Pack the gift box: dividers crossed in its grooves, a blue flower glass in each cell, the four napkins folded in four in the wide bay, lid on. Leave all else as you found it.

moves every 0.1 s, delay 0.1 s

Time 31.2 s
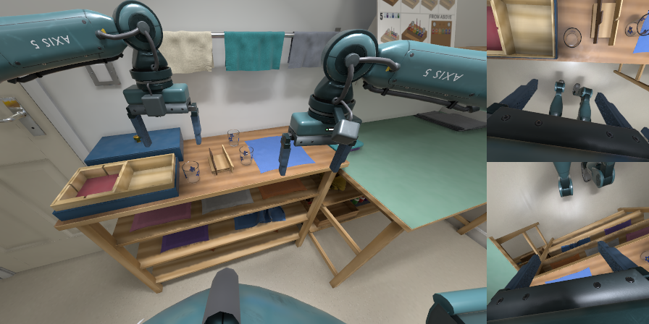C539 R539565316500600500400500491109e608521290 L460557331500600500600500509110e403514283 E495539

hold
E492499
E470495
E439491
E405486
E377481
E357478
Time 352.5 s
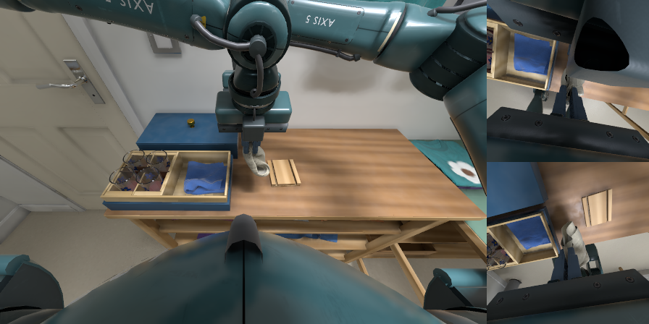C548 R506564326500598479600500500003e575519305 L506565310500598521600500500008e434496294 E500548

B500529501
B499526501
B499524500
B500521500
B500518500
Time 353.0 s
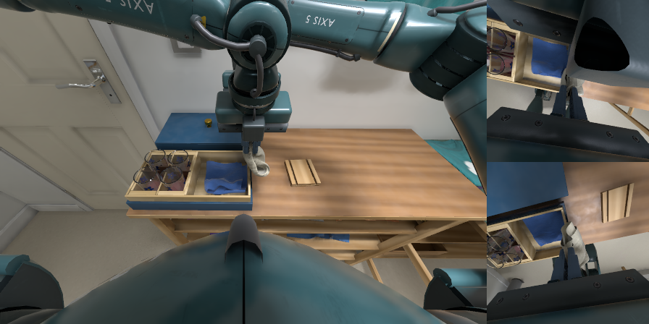C548 R506564326500598479600500500003e574519305 L506565310500598521600500500008e433496294 E500548

B500515500
B500512500
L500500500 B500509500
B500505500
hold
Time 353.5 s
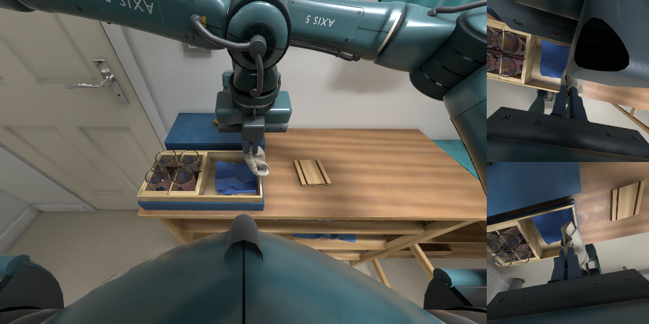C548 R506564326500598479600500500003e573519305 L506565310500598521600500500008e432496294 E500548

hold
hold
R499501500 L499501500
R496503501 L496504501
R492507502 L492507502
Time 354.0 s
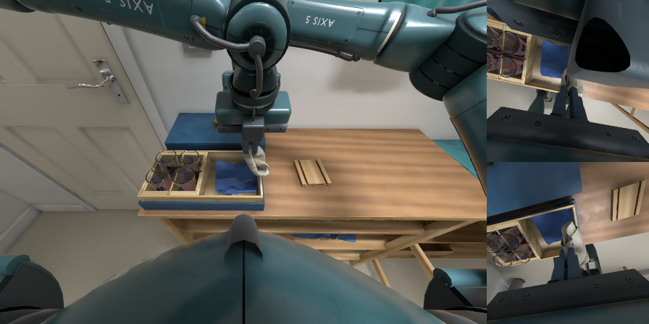C548 R506565326500598479600500500003e573519305 L505565310500598521600500500008e432496294 E500548

R489510502 L489509502
R488511502 L488510502
R489512502 L489512503
R489514503 L489514503
R490516502 L490517501
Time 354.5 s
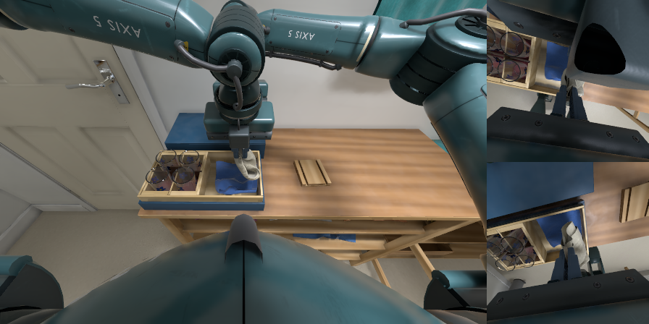C548 R500570327500598479600500500003e568521306 L500570311500598521600500500008e427499295 E500548

R491517501 L491518501
R492519500 L492519500
R493520500 L493520500
R494520500 L493521500e498506503
R493521500 L493521500
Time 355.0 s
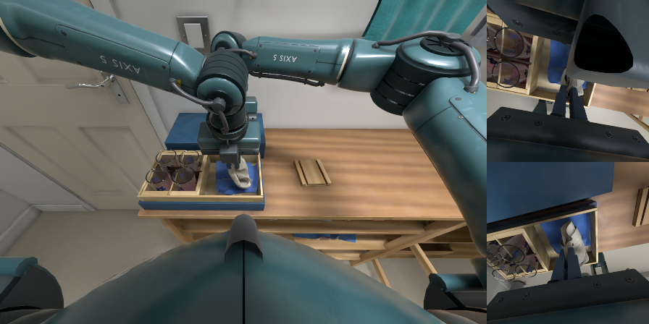C548 R495580328500598479600500500003e564526308 L495580311500598521600500500008e424503296 E500548

R494521500 L494521500
R494521500 L495521500
R495520500 L495520500
R495520500 L495520500
R495519500 L495519500
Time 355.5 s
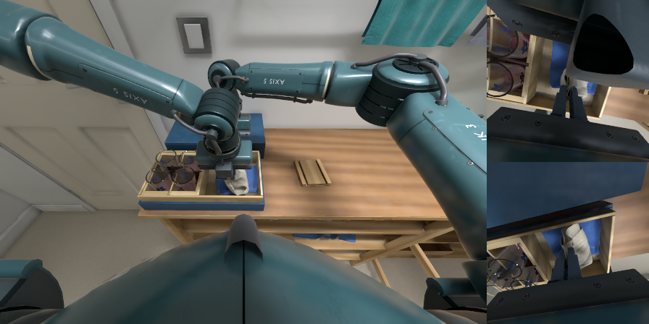C548 R492592328500598479600500500003e561532309 L492592312500598521600500500008e423508299 E500548

R495518500 L495519500
R496517500 L496518500
R497516500 L497516500
R498515500 L498514500
R498512500 L498513500e503504502
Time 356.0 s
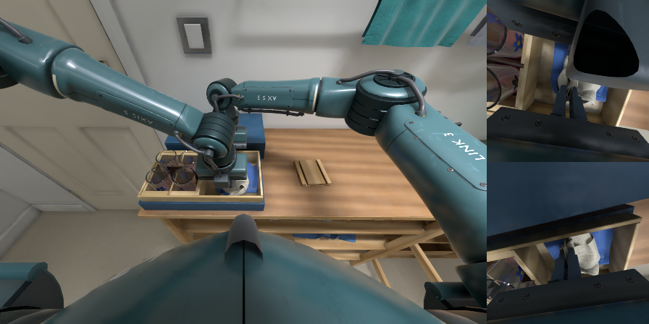C548 R490601328500598479600500500003e558537309 L490601312500598521600500500008e423513301 E500548

R499507500 L499508500
hold
hold
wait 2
R499501500500501500510 L498500500
R497501500 L497500500500501500506
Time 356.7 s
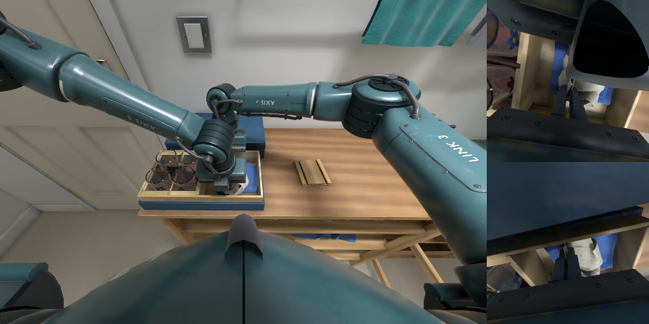C548 R490603328500598479600500499003e558539309 L490604312500598521600500500008e423514302 E500548

R496501500 L496501500
R496500500500500500509 L496500500500500500512
R495500500 L496500500
R495500500500500500509 L495499500500500500508
R495500500 L495499500
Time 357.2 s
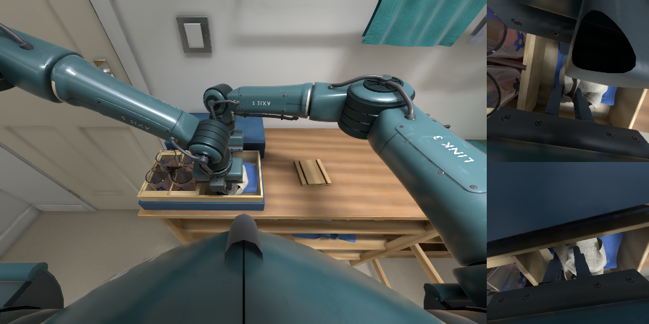C548 R488603328500598479600500499026e556539309 L488604311500598521600500499027e421514301 E500548

R496499500500500500506 L495500501500500501505
R496499500 L496500501
R497500500 L497500500
R498500500 L498500500
hold
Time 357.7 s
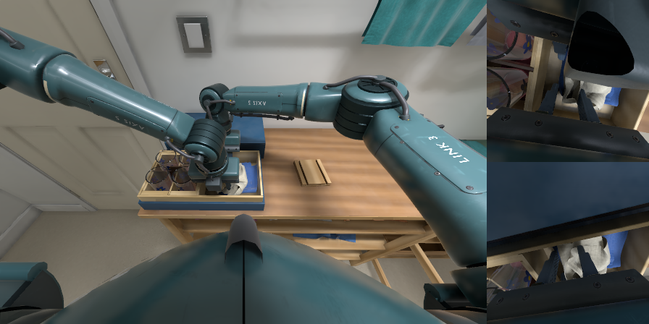C548 R486603328500598479600500499036e554539309 L485603312500598521600500499036e419514300 E500548

hold
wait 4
R496497500500500500493 L496497499500500499494
R493494500500500501492 L492494499499500499493
R493489500 L493489500
R496486500500500500500 L496485500500500500500
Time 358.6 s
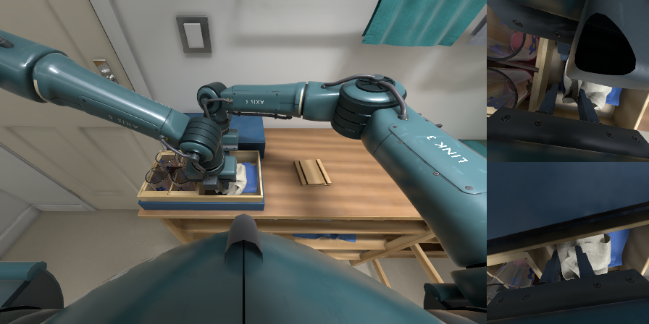C548 R484602328499598479600500499028e552539309 L484602311501598521600500499036e417513299 E500548

R498482500 L498482500
R499480500 L499481500
R500480500 L501480500500500500497
R501480500 L502479500
R502479500 L502479500
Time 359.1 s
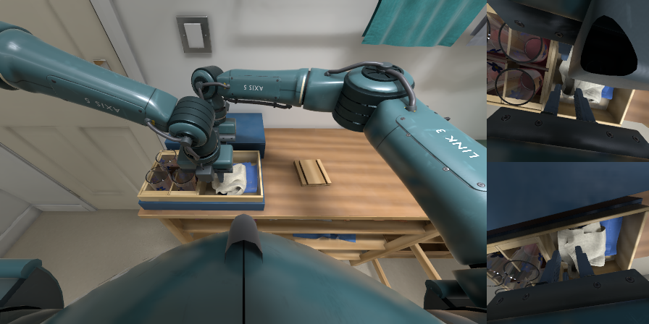C548 R483593328499598479600500499028e552534309 L483593311501598521600500499026e413509295 E500548

R502479500 L502479500e500488493
R504479500 L504479500
R506480500 L506480500
R507481500 L506481500500500500503
R507482500 L507482500
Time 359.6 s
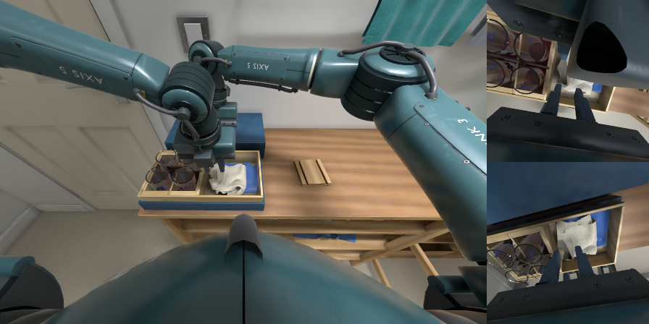C548 R485581328499598479600501499028e553528308 L484581311501598521600500499026e413503292 E500548

R506482500 L507483500
R505484500 L506484500
R505486500 L505486500
R505488500 L504488500
R503493500 L502493500
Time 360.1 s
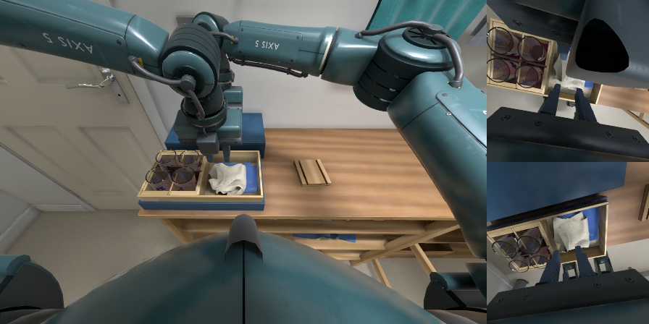C548 R488572328499598479600501499028e556524307 L488572311501598521600500499029e415500291 E500548

hold
hold
hold
hold
R501507499500500499495 L501507499500500500495
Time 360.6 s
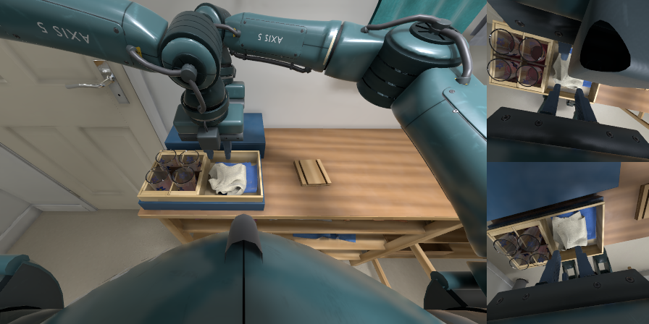C548 R489570328499598479600500499028e557523307 L488571311501598521600500499029e415499290 E500548

R502514498500500499490 L502514499500500499490e503502503
R503519498500500498500 L503519498
R503521498500500498493 L503520498500500498493
R502522498500499498500 L503522498
R503524498500500498496 L503524497500500498495
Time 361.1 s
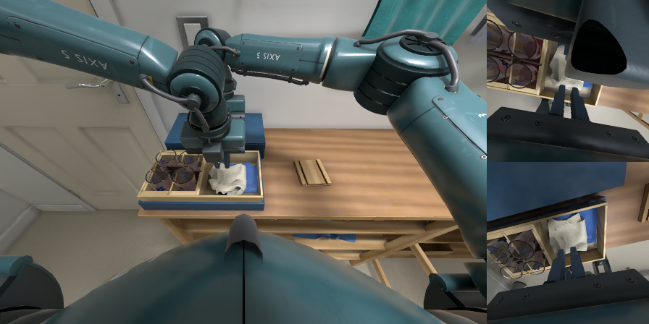C548 R490579327502598479600498499011e557526308 L489579311503598521600497499012e417501293 E500548

R504525498500500498500 L504525497500500498500
R503525498500500498500 L503525498500500498500
R502526498 L502525498e506510508
R501525499 L501525499e508508507
R502523500 L501523500
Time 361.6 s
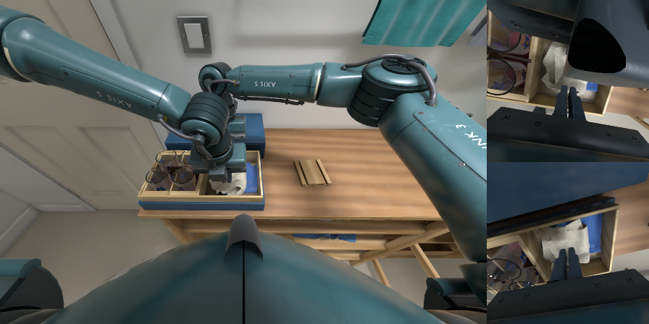C548 R491593326505598479600494499004e557532309 L491593309505598521600495499004e419507297 E500548

R501522500 L501522500
R500519500 L501519500
R500516500 L501516500
R501509500 L500509500
R500503500 L500503500
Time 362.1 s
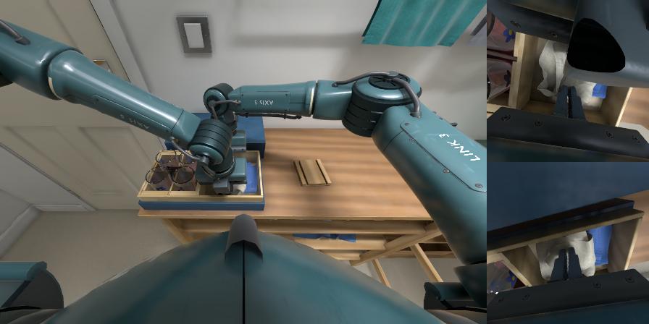C548 R491603326505598479600494499004e557538309 L491603309505598521600495499004e422512301 E500548

hold
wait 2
R500501499 L500501500
hold
R501502500 L500502500
R501503500 L500502500
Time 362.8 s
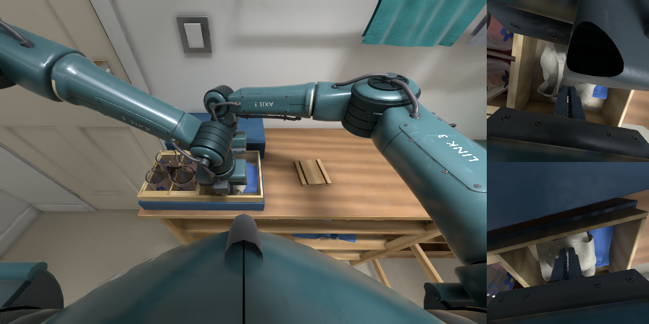C548 R491603326505598479600494499004e557538309 L491603309505598521600495499004e423513301 E500548

R500503499 L500502501
R500503499500500500507 L500502501500500500508
R501503499 L501502500
R503503500500500500509 L503501500500500500514
R505503500 L504501500
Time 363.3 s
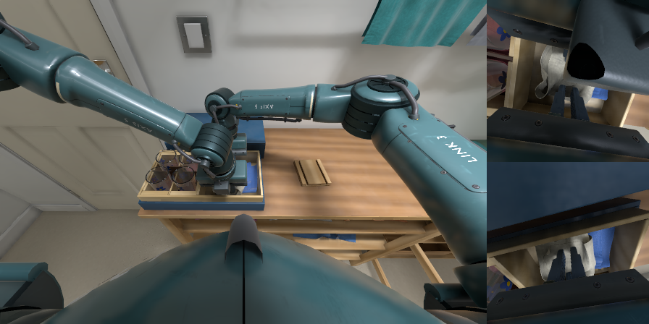C548 R492605325505598479600494499015e558539309 L492604310505598521600495499016e423514301 E500548

R505503499500500500507 L505501500500500500507
R504503499 L505501501
R504502500500500500508 L504501501500500500508
R505502500 L504501500
R504502500500500500507 L504501500500500500507
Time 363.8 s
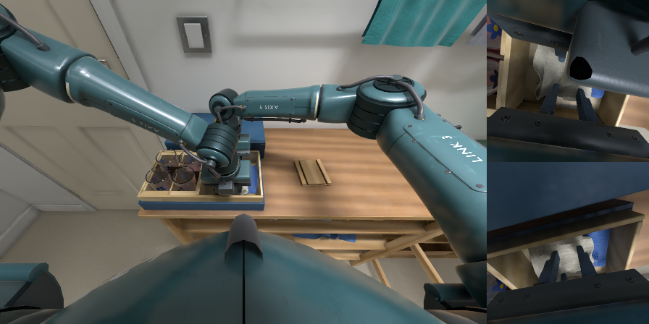C548 R494605325505598480600495499033e560539309 L494604310505598521600495499033e425514302 E500548

R505502500 L504501500
R504503499500500499508 L504501500499500500508
R505502500 L505502501
R505502500499500500507 L505502501500500500507
R505503500 L504501500
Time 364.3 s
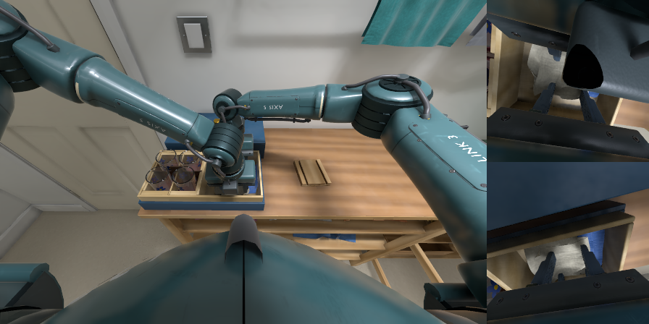C548 R496605325505598480600495499052e562539309 L497605310505598520600495499052e428515303 E500548

R504502499500500499508 L504501500500500500508
R505502500 L504501500
R504503500 L504501501
R503503500 L503501501500500499497
R503502500499500499497
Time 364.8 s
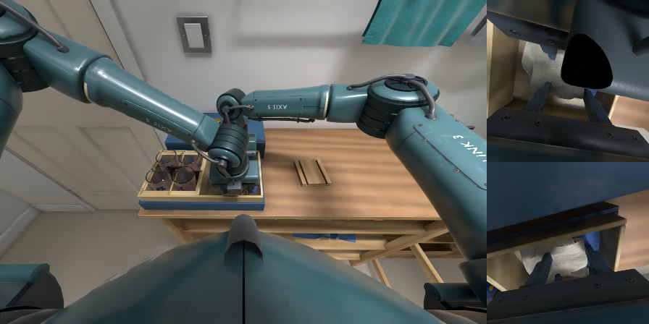C548 R498605325505598480600495499062e564539309 L499605310505598520600495499063e430515304 E500548

R502502500499500499509
L500501500
hold
hold
L500501501500500500503
hold
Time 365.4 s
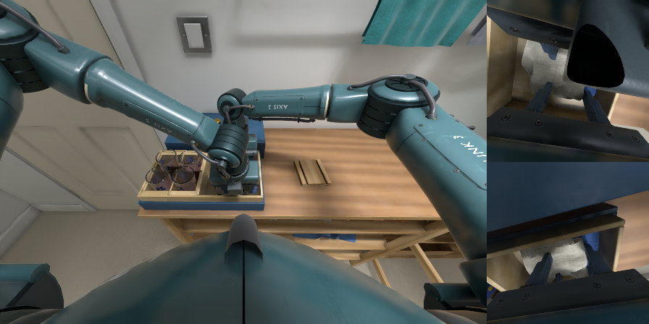C548 R499605325505598479600495499061e565539309 L499605310505598520600495499060e430515304 E500548

hold
R501495500500500501500 L500493499500500501500
R501487501500500502497 L499485499500500503497
R500480501500500503500 L499479499500500504500
R499477501500500503493 L499477499500500503494
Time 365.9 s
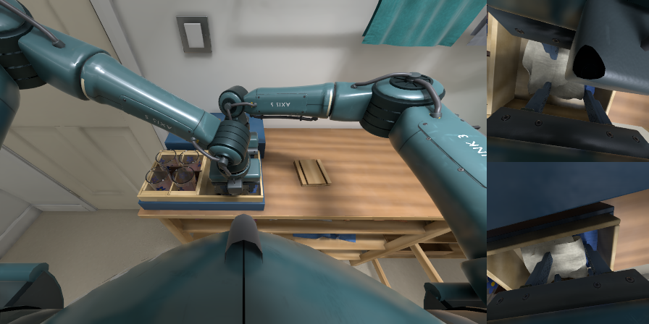C548 R499603325503598479600497499061e566538309 L498602309503598521600497499060e430513303 E500548

R498475500 L498475499
R497473500500500500493 L497474500500500501493
R496472500 L495473500
R494473500500500500493 L494473500500500500494
R492474500 L492474500e487486489
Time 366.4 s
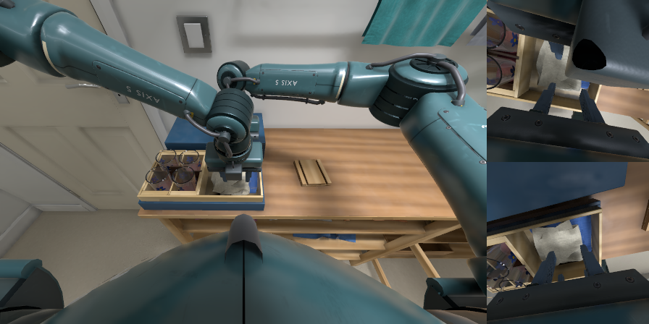C548 R498589326501598479600499499047e567531308 L497588309500598521600500499047e427506299 E500548

R491474500500500500494 L491474500500500500494
R491476501 L491476500
R491478500500500500496 L492479500500500500496
R492480500 L492481500
R494484500 L493483500
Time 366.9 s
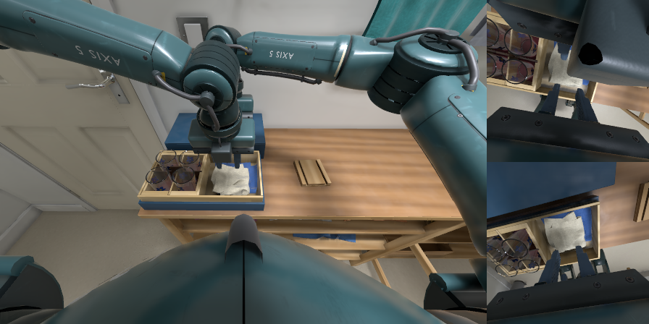C548 R493576326500598479600500499030e562525308 L493575309500598521600500499030e420501294 E500548

R496491500 L496490500
hold
hold
hold
hold
R509497503 L492498500
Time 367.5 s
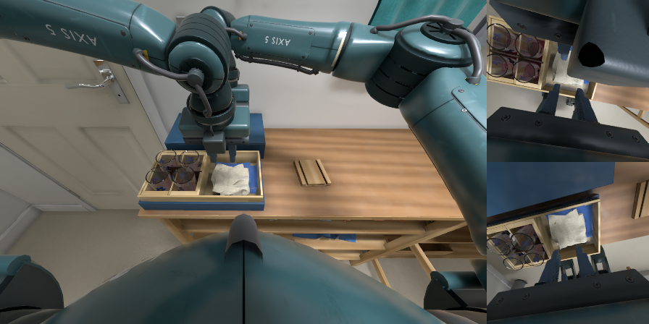C548 R491571326500598479600500499030e560523307 L491571309500598521600500499030e417499292 E500548

R517494505 L484495499
R521492506 L480493498
R522492506 L478492497e479499487
R524492507 L476492497e477500485
R525492507500499500500 L476492498e477502484
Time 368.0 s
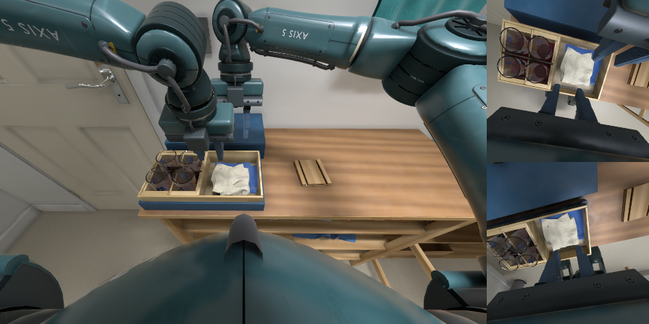C548 R499568328500598479600500499030e567522307 L483568308501598521600500499030e409500288 E500548

R525491506 L477492500500499500500
R523490506501497500500 L480490501500497499500
R519489505503493500500 L486489504500493498500
R515488504506489500500 L491488507500489497500
R513488503507487500500 L495487509500487496500
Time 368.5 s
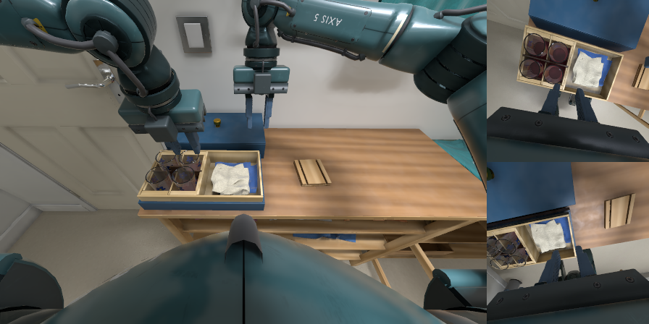C548 R512563331501598481600500504030e576520305 L472563309501598521600498504030e398501280 E500548

R513487502507487500500 L496486510500486495500
R512487503507486500500 L497486511500486495500
R512486503507486500500 L497486511500486495500
R513486503507486500500 L496486511499486495500e498496495
R513486503508486500500 L496486511500486495500e498495494
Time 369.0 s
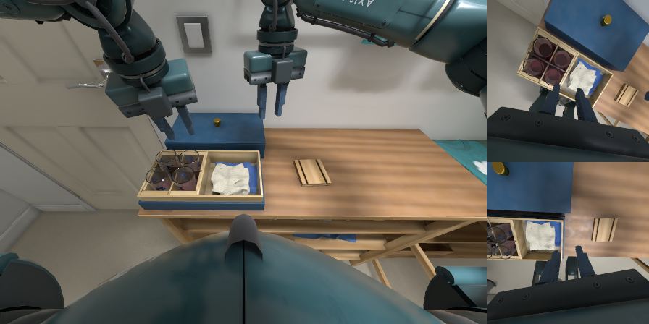C548 R519556333504600495596498529030e582516302 L470556314504598522595489529030e396501277 E500548

R512486503508485500500 L496486511500485495500
R512486503507485500500 L496486511500485494500
R513485503507486500500 L496485512500485494500
R513485503508485501500 L496485512500485495500
R512485503508485501500 L496485511500486495500
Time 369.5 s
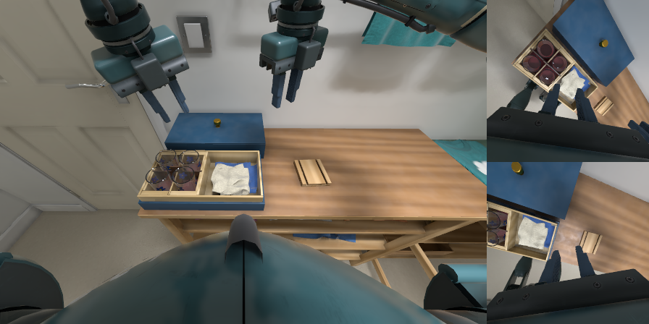C548 R525548334503599510584492553030e590513298 L468548320508597523582480554030e395499275 E500548

R512485503508485500500 L497486511500486495500
R512485503508485500500 L496485512500485495500
R512486502507486500500 L496485512500485495500
R512485502507486500500 L496485512500485495500e501494496
R511485502508485500500 L496486511500486495500e502493496
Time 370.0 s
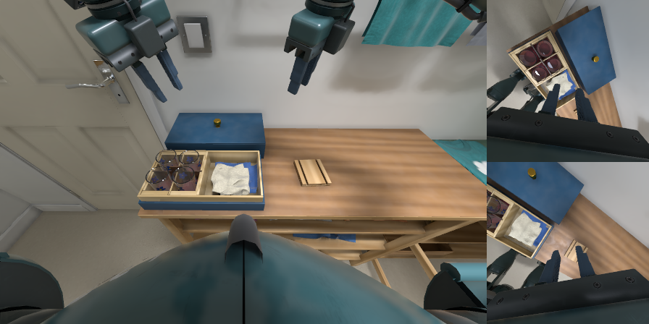C548 R532540336497597525567483573030e598513293 L466540326511596525562473574030e395498274 E500548

R511485503508486500500 L496486511500486495500
R511485503507486500500 L497485512501486495500
R507483505506486500500 L500482513501487494500
R503480507506486500504 L503479514502489493504
R499476510506487499500 L506477515503491493500
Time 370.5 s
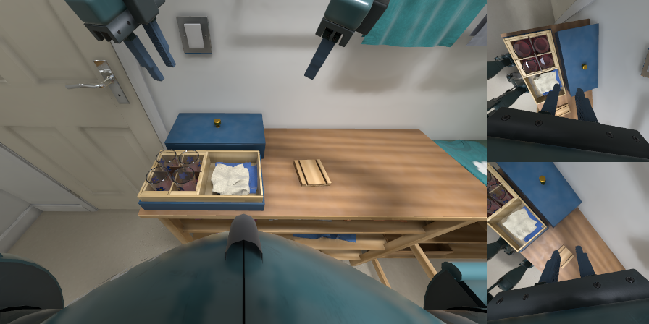C548 R537532337489593536545473585030e605513288 L464532333514595529538468587030e397495273 E500548

R497474512506487498500e494489499 L509475516503492493505
R495475512506488498500 L510475516503492493500
R495476511505488498504 L509476516503493493500
R495476511505488498500 L508476516503493494500
R496477511505489499500 L508477515503493494504e512491501
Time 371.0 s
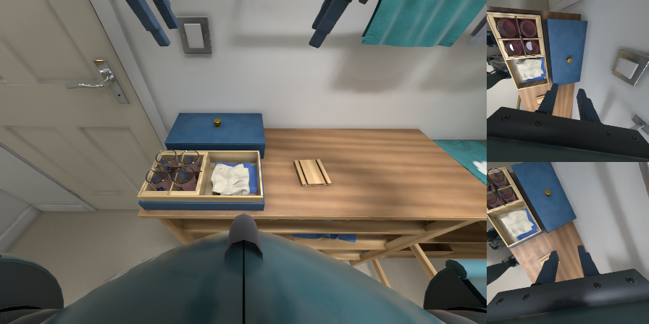C548 R536519343482589542523462590038e602509288 L469518341521591536519460589037e402492275 E500548

R496478510505490499500 L508478513503493494500
R497480509504490499504 L508480512503494495500
R496481509504491498500 L507482512502495495500
R497483508504492499500 L506484511502495495500
R498490504503495499500 L503490507
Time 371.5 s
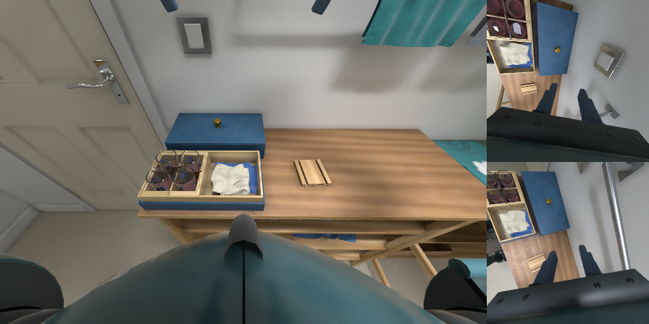C548 R534507348476586545505455589042e597505290 L473507348525587543504455589041e409488276 E500548

R499497501501498500500 L501496502501499499500
R500500501
hold
hold
hold
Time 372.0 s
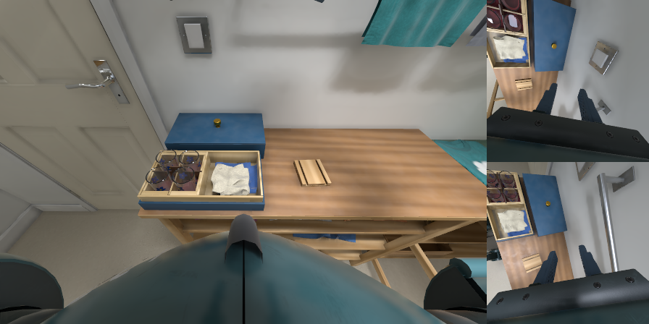C548 R533504350474585546500453588042e595504290 L473504350526585545501453588041e410488277 E500548

hold
B500498500
B500494500
B500490500
B500487500
B501484500
B501481500
